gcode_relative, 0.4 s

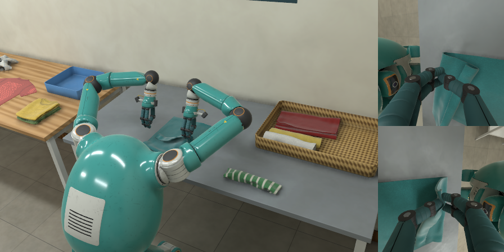R 394 -110 119, -39 2 -92, -92 -1 39, 0, tips 0 -6 143, 12 8 146, -12 8 146. L 397 124 119, -39 0 -92, 92 0 -39, 0, tips 0 2 144, 12 -1 146, -12 -2 146. Base. Camera -798 -915 1153, 69 46 -56, 50 -86 -10

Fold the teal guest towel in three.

T2 G91 G1 X4.0 Y-2.8 Z-5.7 A-0.2 B-2.3 C-1.7 S0.0
T2 M100 (thumb) 0.0 11.0 6.9
T2 M100 (index) 0.0 -8.8 4.5
T2 M100 (middle) 0.0 -8.9 4.2
